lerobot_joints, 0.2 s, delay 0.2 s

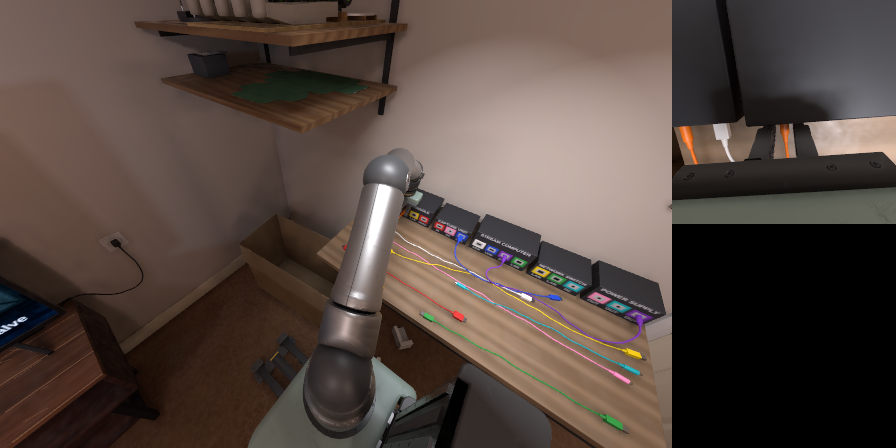R joints 69 54 -13 68 10 49 9, 203 -672 44, 0 -18 -98, -100 1 0, 19. Torso joints 529. Base. Camera -17 85 684, 44 -56 -70, -79 -61 0
{"j1.pos": 68.6, "j2.pos": 53.5, "j3.pos": -12.7, "j4.pos": 68.4, "j5.pos": 10.2, "j6.pos": 49.1, "j7.pos": 9.4, "grip.pos": 18, "t1.pos": 528.9, "forward.pos": 0.0, "left.pos": 0.0, "turn_left.pos": 0.0}

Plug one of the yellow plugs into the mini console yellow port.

{"j1.pos": 67.8, "j2.pos": 49.6, "j3.pos": -12.9, "j4.pos": 72.8, "j5.pos": 9.9, "j6.pos": 48.6, "j7.pos": 9.0, "grip.pos": 22, "t1.pos": 529.0, "forward.pos": -0.1, "left.pos": 0.0, "turn_left.pos": 0.0}
